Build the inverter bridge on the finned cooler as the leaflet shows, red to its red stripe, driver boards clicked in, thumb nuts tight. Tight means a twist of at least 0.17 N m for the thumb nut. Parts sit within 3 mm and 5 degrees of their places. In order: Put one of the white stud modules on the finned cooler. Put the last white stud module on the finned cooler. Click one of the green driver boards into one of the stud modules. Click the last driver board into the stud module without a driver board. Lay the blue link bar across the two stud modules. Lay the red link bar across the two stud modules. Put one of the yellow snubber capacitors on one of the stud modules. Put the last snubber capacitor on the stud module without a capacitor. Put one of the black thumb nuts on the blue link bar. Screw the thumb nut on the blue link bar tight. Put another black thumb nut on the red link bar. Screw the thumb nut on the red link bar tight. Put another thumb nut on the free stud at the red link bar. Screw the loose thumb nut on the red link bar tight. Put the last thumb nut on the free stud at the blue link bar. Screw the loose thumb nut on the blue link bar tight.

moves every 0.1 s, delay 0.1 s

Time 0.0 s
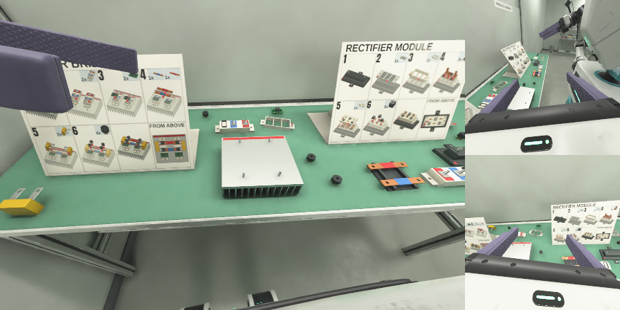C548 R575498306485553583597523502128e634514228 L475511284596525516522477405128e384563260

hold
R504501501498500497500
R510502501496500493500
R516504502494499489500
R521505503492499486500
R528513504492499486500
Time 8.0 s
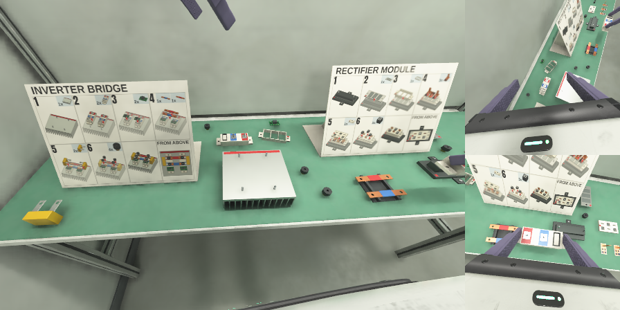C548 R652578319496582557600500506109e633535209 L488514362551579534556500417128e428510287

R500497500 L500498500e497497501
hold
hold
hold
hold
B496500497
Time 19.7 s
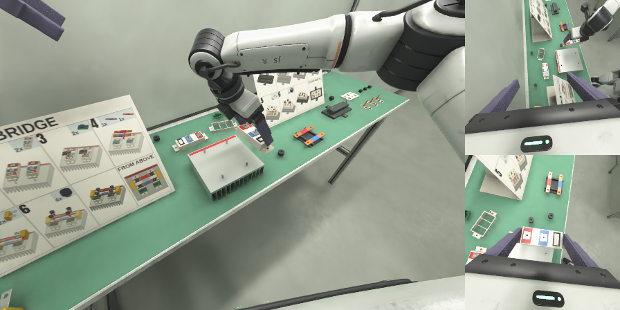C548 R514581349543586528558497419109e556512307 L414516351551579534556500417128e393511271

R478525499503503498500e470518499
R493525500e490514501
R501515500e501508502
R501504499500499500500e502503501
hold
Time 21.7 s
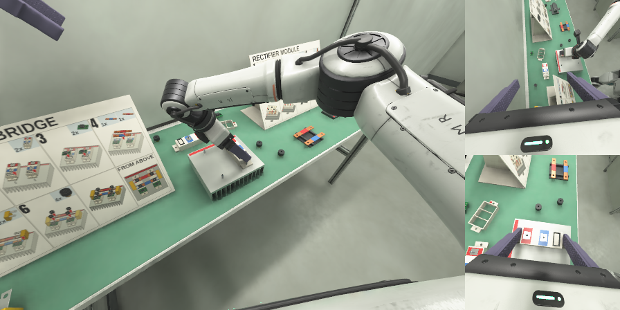C548 R504597349548582530553500415109e540522307 L414516351551579534556500417128e393511271

hold
hold
R500501500500500500514
hold
hold
hold
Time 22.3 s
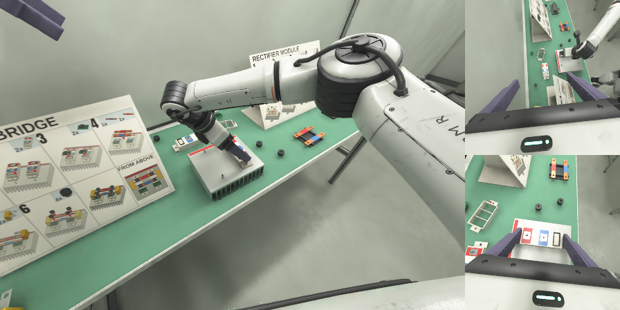C548 R503598349549582530553500415118e540522307 L414516351551579534556500417128e393511272

hold
hold
R499492499
R497479498500499500500
R492475500500495500500
R486481505500489500500
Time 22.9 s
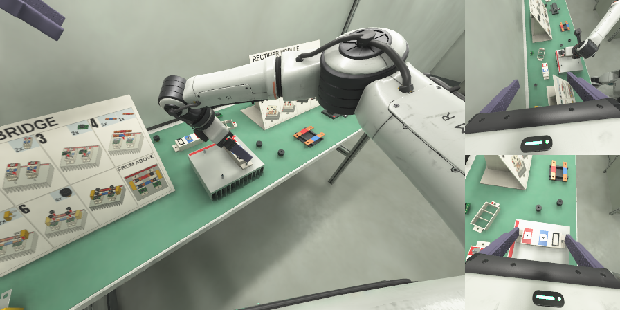C548 R503594349548582531553500416123e540520307 L414516351551579534556500417128e393511271

R483490509500484499500
R483497511501482499500
R483501511501482499500
R483502511501481500500
R483502511501481500504
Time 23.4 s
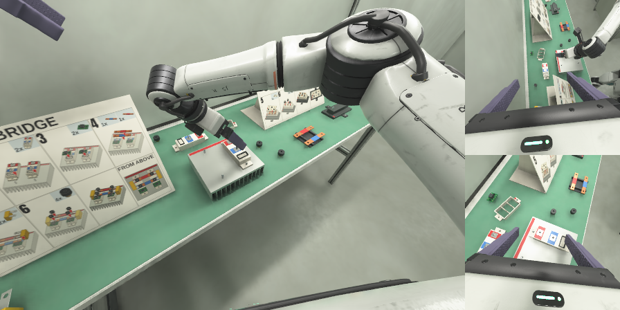C548 R494588353539581544575500434123e539516306 L414516351551579534556500417128e393511272

R483502511501482500500
R482502510501482500500
R482502510501482500500
R482502510501482500500
R482502510501481500500
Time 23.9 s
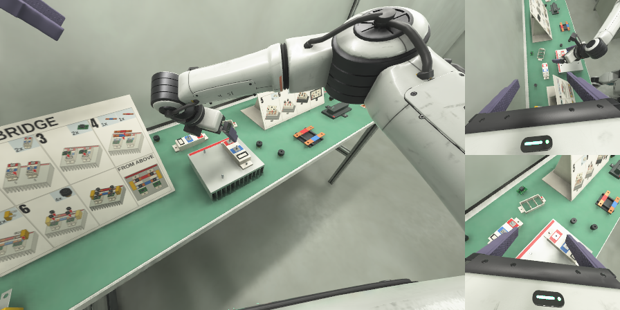C548 R484590359521580556594500465127e541516306 L414516351551579534556500417128e393511272

R482501510502481500500
R482501509502482500500
R481502509501482500500
R481502509501481500500
R482501509501481501500
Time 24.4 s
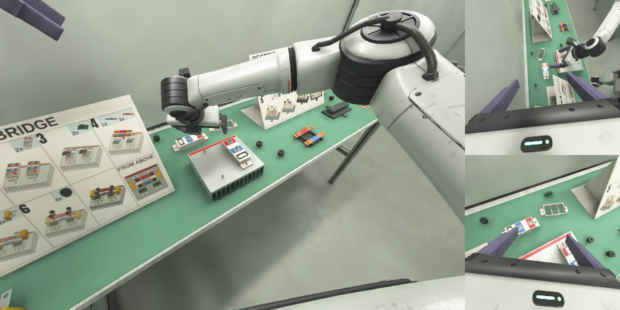C548 R474591364501579562600499500127e544517307 L414516351551579534556500417128e393511272

R482501508501482501500e507502502
R482501508501482501500e506503502
R482502508501482501500e507505502
R482503508501482501500
R482503507501481501500
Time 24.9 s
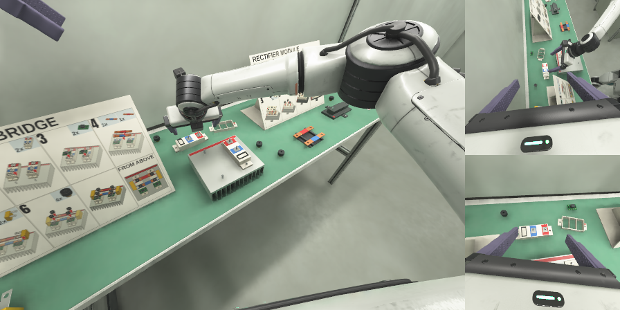C548 R464592369478577559594500535127e548519308 L414516351551579534556500417128e393511272

R485508506501485501500
R492518504501491500500
R496519501500496500500
hold
hold
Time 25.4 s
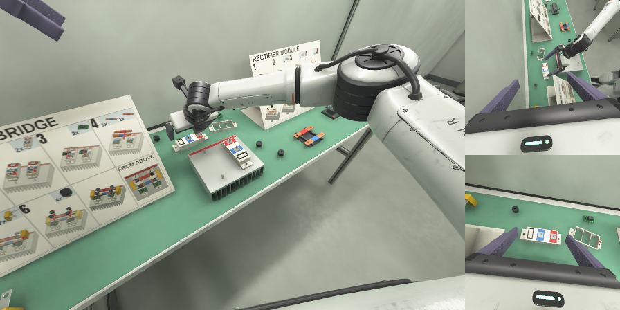C548 R457598371465577553583500555127e549526309 L414516351551579534556500417128e393511271

hold
R500500500
R500502501
R498508503
R496514506
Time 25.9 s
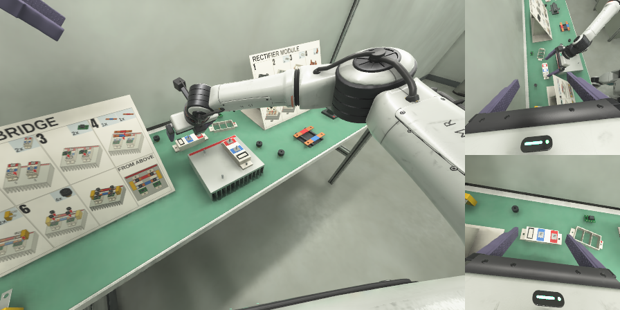C548 R457599372465577554583500555127e549526309 L414516351551579534556500417128e393511272

R496517507
R496518507
R496517508
R496516507
R498510504
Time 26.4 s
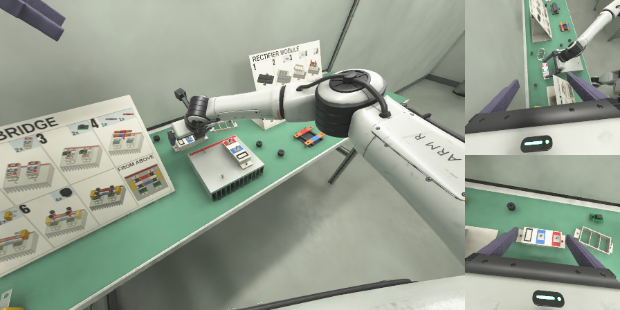C548 R455608376465577553583500555127e544533309 L414516351551579534556500417128e393511271

hold
hold
R500500500500500500471
hold
hold
hold
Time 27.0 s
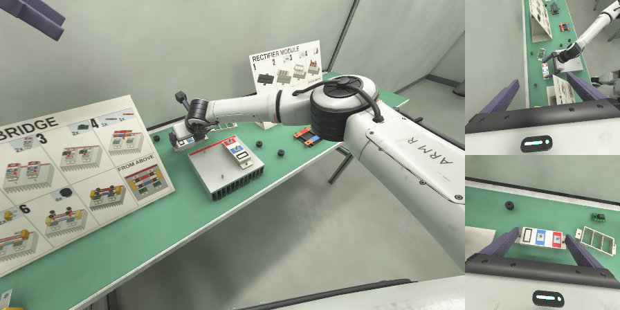C548 R455610376465577553583500555112e543535309 L414516351551579534556500417128e393511271

R500498500
R500486500
R501472499501499500500
R503468494501493500500
R506473488500487500500
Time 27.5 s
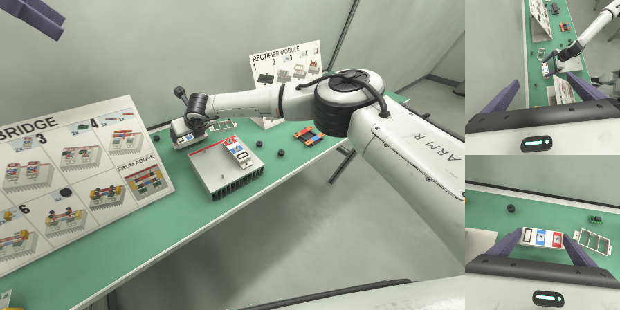C548 R455604376465577554583500556109e544532309 L414516351551579534556500417128e393511271

R509481485500483501500e531487503
R509487484500481501500
R509491483500481500500
R509491482500481500500
R510492482500481500500
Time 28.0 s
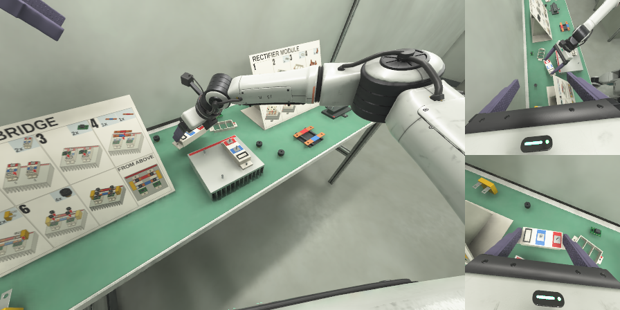C548 R459595368450577540562500579109e560527310 L414516351551579534556500417128e393511271

R510492483500481500500
R510492483500481500500
R510492482500481500500
R511492482500482500500
R511492482500482500500
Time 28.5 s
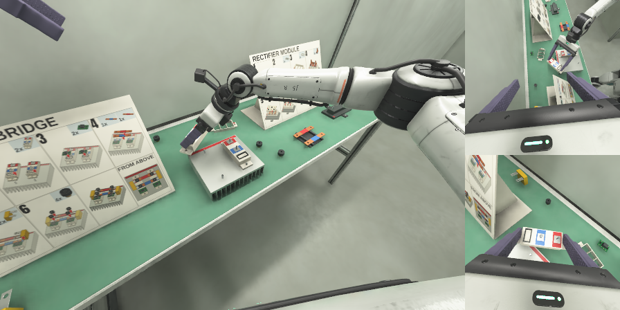C548 R465591358439577519530500596109e572531309 L414516351551579534556500417128e393511271

R511491482500481500500
R512492482500481500500
R512492483500481500500
R512492482500481500500
R512492482500481500500
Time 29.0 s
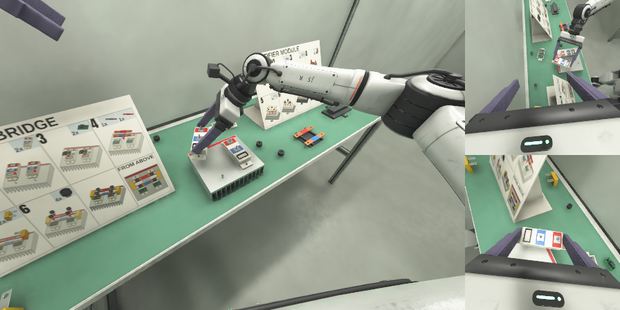C548 R471586348436577496494500600109e577535309 L414516351551579534556500417128e393511271

R512492482500482500500
R512492482500482500500
R513493483500482500500
R512502484500483500500
R510513486500485500500
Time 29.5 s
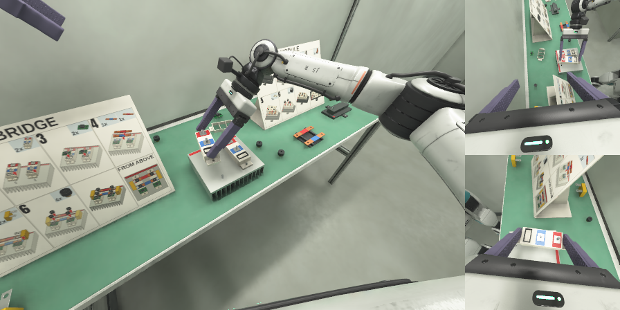C548 R478582338441577474459499591109e576536309 L414516351551579534556500417128e393511271

R506521492499491500500
R502523498
R500515499
R500504500
hold
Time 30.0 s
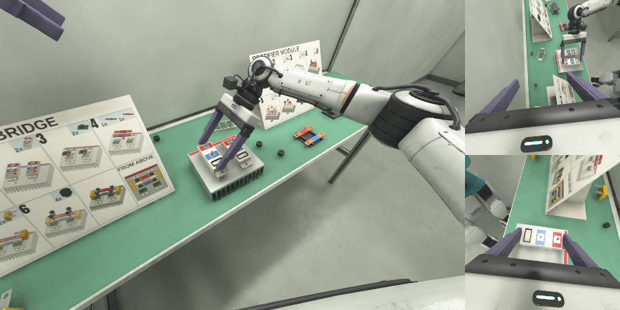C548 R481592334446576465446500584109e575541309 L414516351551579534556500417128e393511271

hold
hold
R500501500
R501504500
R501505500500499500500
R500505501
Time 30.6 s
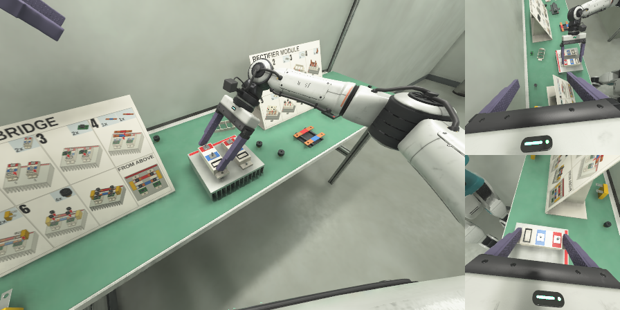C548 R481593335446577466447500584109e575541309 L414516351551579534556500417128e393511271

R500504500
R500504500
R500505500
R500505500
R500505500
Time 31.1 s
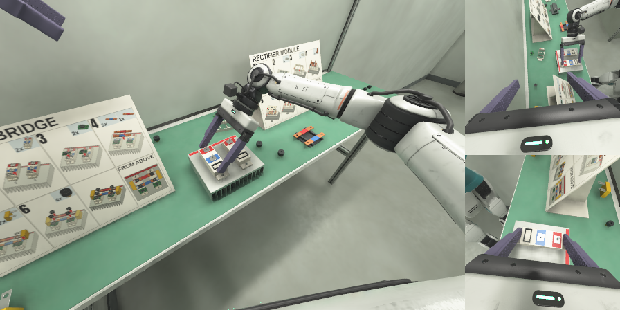C548 R481596335446577465446500584109e574543309 L414516351551579534556500417128e393511271

R500504500
hold
R500500500
hold
hold
R500501499500500500514
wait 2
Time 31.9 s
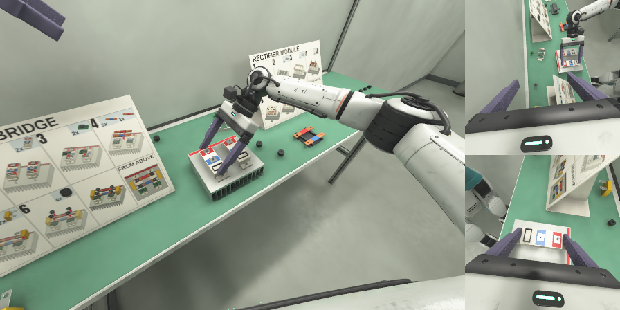C548 R481598335446577465446500584109e574544309 L414516351551579534556500417128e393511271

R500500500
R501495501 L493503497501500501492
R502486502 L481508493502501502500
R503477502 L468514488502501503478
R503470502e502482501 L459518484503501504500
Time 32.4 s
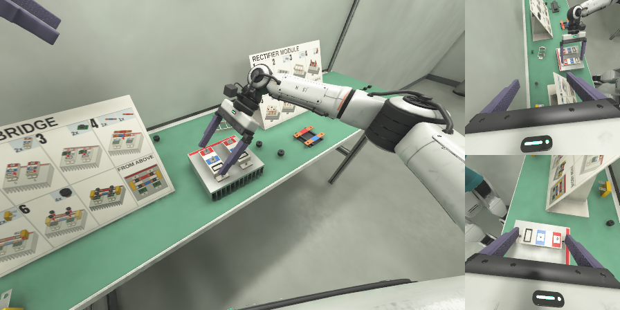C548 R482595335446577465446500584123e574543309 L411517349550579535555502417120e390513270

R503470502 L454521482504502504486e473513475
R502477501 L452522481504502504500
R501486500 L452522481504502505487
R500494500 L453521482504502505500
L453521482504502505486
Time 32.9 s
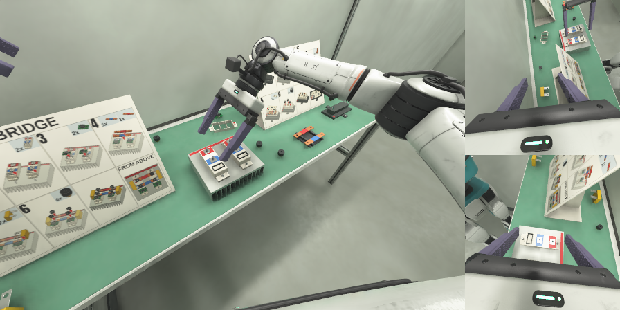C548 R483582336446577465446500584123e575535309 L386529339544580540552513416079e377521257

L452521482505502504500
R500500500 L452521482504502504486
L453522482504501505500
L457528481501501507500
L462536478495500508500
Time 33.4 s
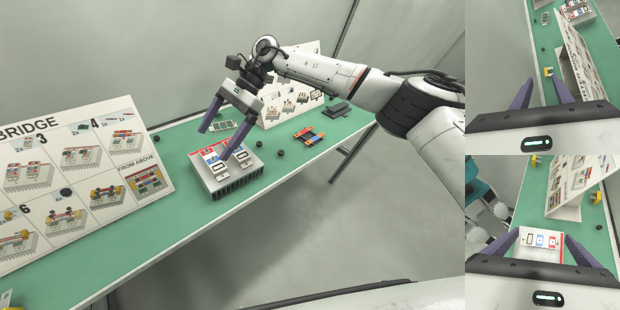C548 R483581336446577465446500584123e575535309 L359541329539580545547525415051e370526246

L467541477491499509500
L470544477489499510500
L470544476488498511503
L470544476488498511500
L470544476488499510500
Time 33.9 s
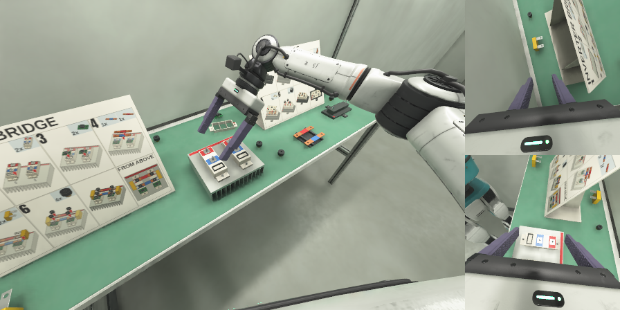C548 R483581336446577465446500584123e575535309 L341563317524592532544519412051e367530240

L470544476488499510500
L470543476488498511496
L470543475488498511500
L471543476488499510500
L472544477489499509506
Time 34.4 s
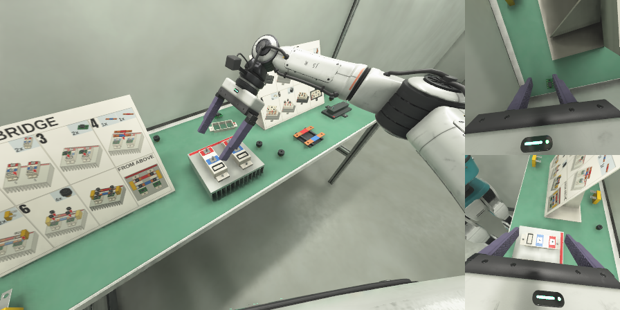C548 R483581336446577465446500584123e575535309 L324588303505599510544507410054e366536238

L478540483492499508500
L487533491495500505500
L495521497498500502500
R500500500 L499509499
hold
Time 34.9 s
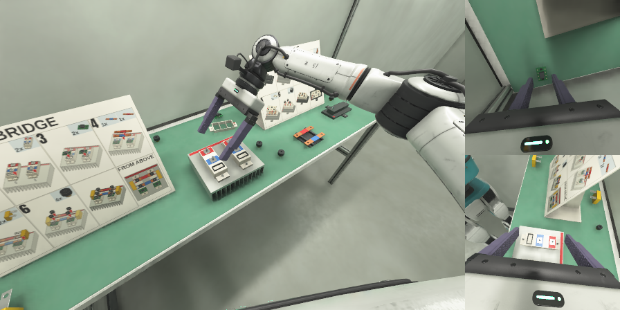C548 R483581336446577465446500584123e575535309 L314607295494600497544500410050e367541240

hold
hold
L501507501
L502515502
L503518502500501500500
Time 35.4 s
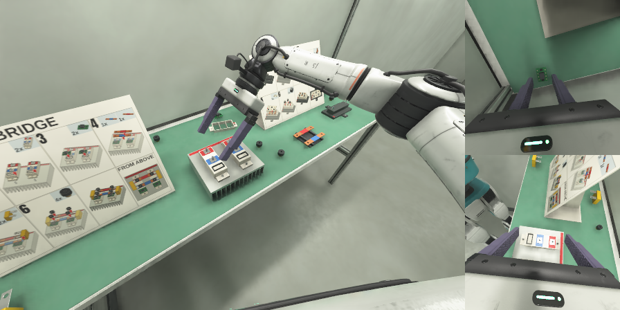C548 R483581336446577465446500584123e575535309 L314609295494600497545500410050e367542240

L503517501
L501510501
hold
hold
L500499500
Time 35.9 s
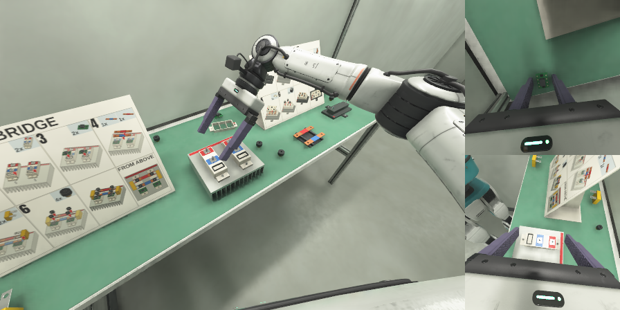C548 R483581336446577465446500584123e575535309 L315616296494600497544500410050e368544240

L500499500500500500467
hold
hold
hold
hold
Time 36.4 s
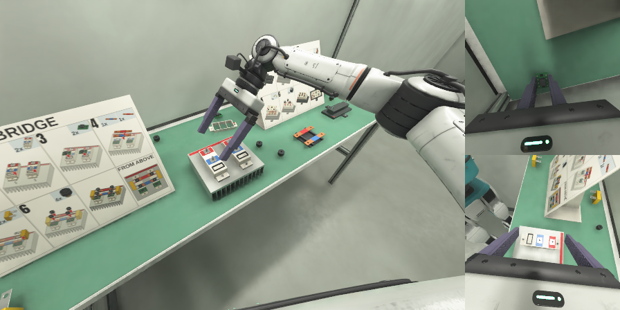C548 R483581336446577465446500584123e575535309 L315615296494600497544500410029e368544240

hold
R502500500 L500498500
R513500502 L500486500
R526500504 L501471500500499500500
R538500506 L503457502501497501500
R545500507 L505449504501494503500
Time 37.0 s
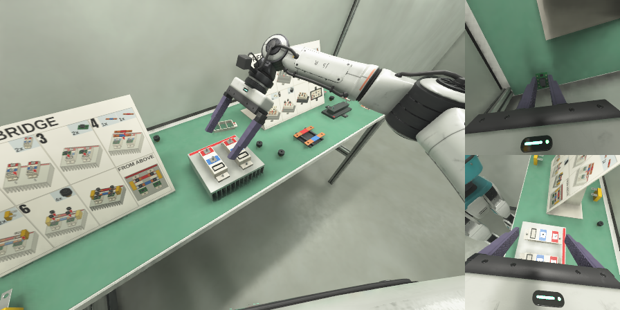C548 R491581337446577465446500584123e579536308 L316606296493600497545500411029e367542239

R548500507500500500500 L506446505501492503500
R549500507 L507446507501491504500
R549500507 L507446508501490504500
R547500507 L508447508502490505500
R538500506e515496492 L512449509503491505500
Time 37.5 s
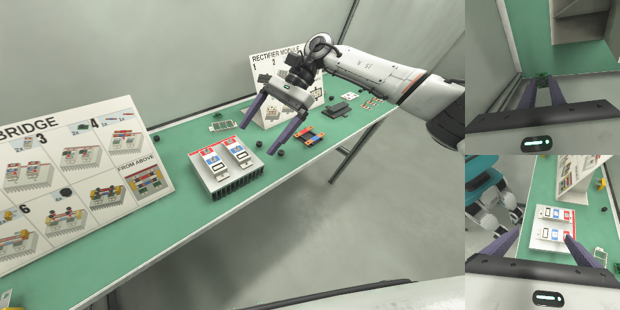C548 R518581341445577466446499584123e594536302 L319576300487599499559507419029e367533240

R527500503 L518452512504494505500
R514500502 L529462516507499505500
L539472519510503506500
L545477520511505505500
L547477521511506504500
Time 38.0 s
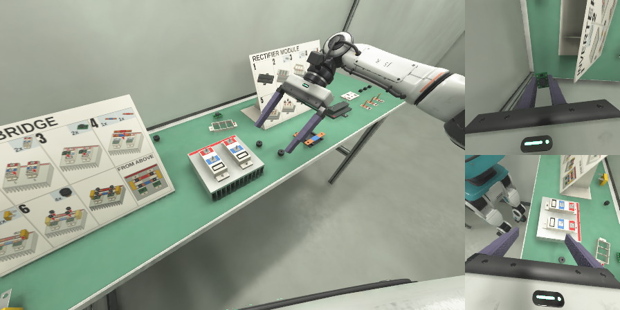C548 R528581343446577465446500584123e599535300 L334554308475596512560525424029e367528238

L547477521512506504500
L547478521512506504500
L547478521512506504500
L548478521512507503500
L551484518508507500500e504492510
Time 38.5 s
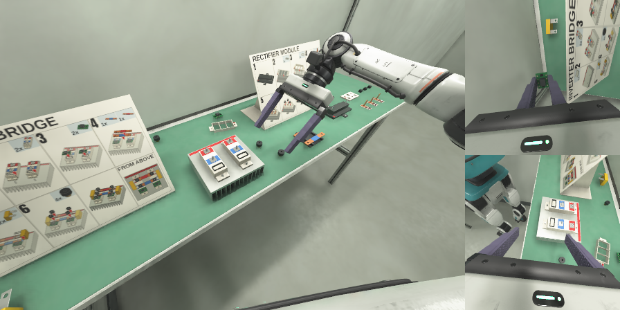C548 R527581343446577465446500584123e599535300 L360541320469588536548548427029e366528237

L554491512504507496500e505488511
L557500506499508492500e505488510
L559508501495509488500e506488511
L559511499492509487500e507488512
L559510499492509487500e509492517
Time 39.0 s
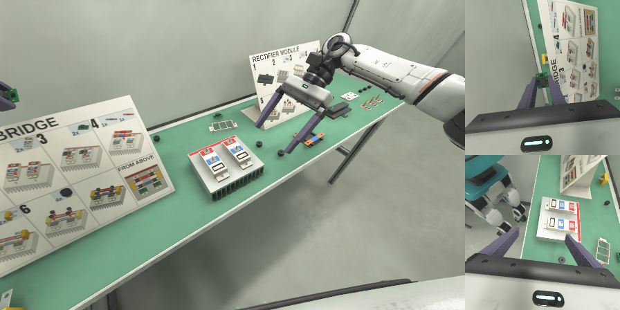C548 R527582343446577466446500584123e599535300 L391540324485590540543543421029e369523243

L559510499492509487500e510493518
L559510498491509487500e511492518
L559509498491509488500e513495521
L559509498491509488500e514499523
L558510498491509488500
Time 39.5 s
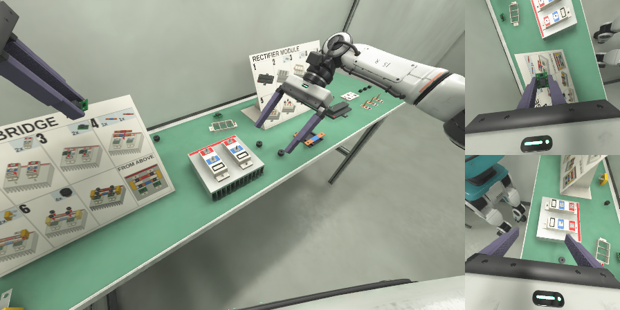C548 R527581343446577466446500584123e599535300 L424545323512596525536519409029e375518254

L557510498491507490500
L552518500493503495500
L547526503495499501500
L543532504495495506500
L540534506496492508500
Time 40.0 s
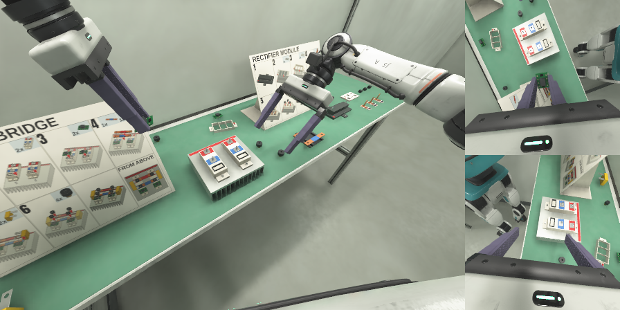C548 R527582343446577466446500584123e599536300 L453556323521597510532503405029e386520269

L539535506496492508500
L538536506496492509500
L539536506496492509500
L539535505495492508500
L538536505495492508500
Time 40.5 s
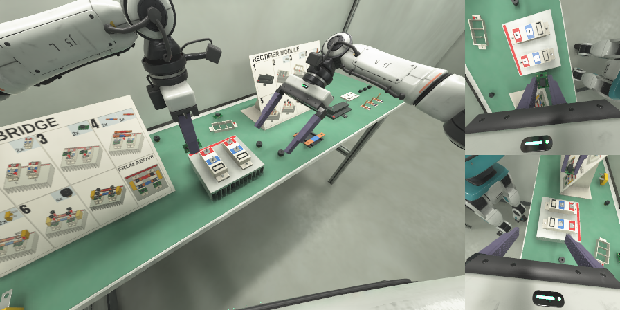C548 R527582343446577466446500584123e599536300 L475576326503600502546500411029e408522284

L535536505496493507500
L523533503498496504500
L510527501
L502515501500499500500
hold
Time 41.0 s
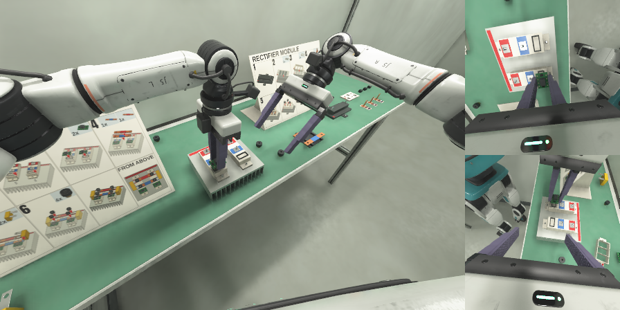C548 R527582343446577466446500584123e599536300 L488593328494600496553500415029e428528291

L500500500
hold
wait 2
L500501500
L500503501500501500500
L500504501
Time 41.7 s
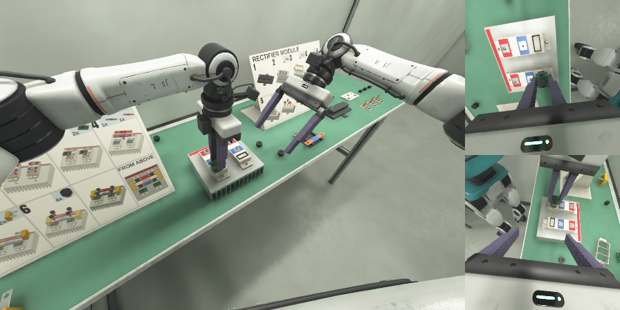C548 R527582343446577466446500584123e599536300 L488593328494600496554500416029e428529291

L501504500
L501505500
L500505500
L499504500
L499504500
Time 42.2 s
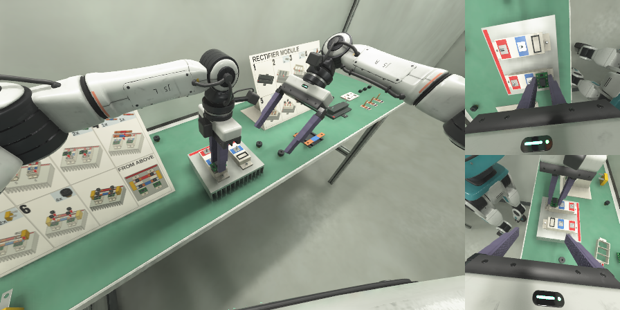C548 R527582343446577466446500584123e599536300 L488596328494600496553500415029e428530291

L500504500
hold
hold
L500500500500500500500
hold
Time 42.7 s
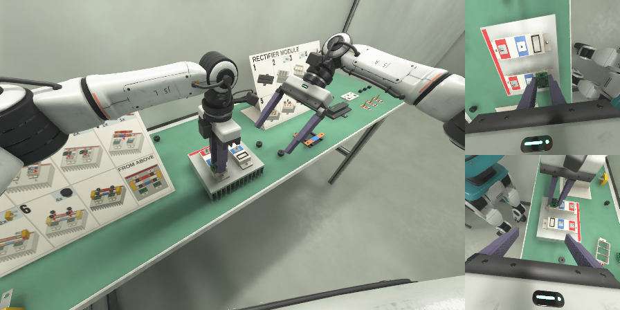C548 R527582343446577466446500584123e599536300 L488597328494600496553499415029e428531291

hold
hold
L500500500501500501515
L500500500501500501506
hold
L500500500500500500500
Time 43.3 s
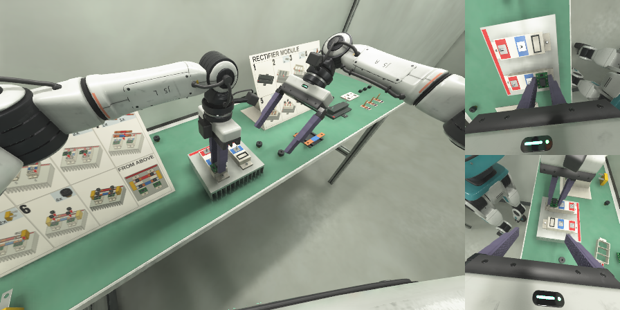C548 R527582343446577466446500584123e599536300 L488597328494600496553499415029e428531291

hold
hold
R498497501500502500494 L500496501
R492489506500506500500 L499484500501500500500
R486480511500511499484 L496476498502499498500
